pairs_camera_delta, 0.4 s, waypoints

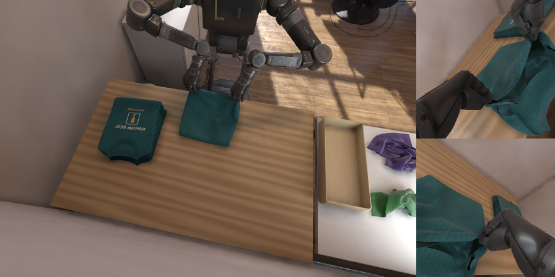R -71 -258 1142, -3 47 88, -47 77 -43, 0, tips 15 36 125, 21 50 125, 2 50 127, -13 47 122, -28 49 109. L 141 -217 1122, -4 46 89, 61 -69 39, 0, tips 15 -42 125, 22 -49 125, 3 -50 126, -13 -47 122, -28 -49 110. Base. Camera 1070, -1 -40 -92

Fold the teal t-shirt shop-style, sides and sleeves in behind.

R: position x=-11 y=+3 z=-48 rotation rx=+0.1 ry=-1.6 rz=-3.5 thumb thumb_x=+5 thumb_y=+40 thumb_z=-20 index index_x=-3 index_y=-22 index_z=-11 middle middle_x=+4 middle_y=-14 middle_z=-8 ring ring_x=+0 ring_y=+0 ring_z=+0 little little_x=+0 little_y=+0 little_z=+0 | L: position x=-1 y=+5 z=-48 rotation rx=+0.1 ry=-0.5 rz=-1.1 thumb thumb_x=+5 thumb_y=-37 thumb_z=-20 index index_x=-4 index_y=+21 index_z=-11 middle middle_x=+2 middle_y=+10 middle_z=-5 ring ring_x=+0 ring_y=-1 ring_z=+0 little little_x=+0 little_y=+0 little_z=+0 | base forward=+0 left=+0 turn_left=+0.0
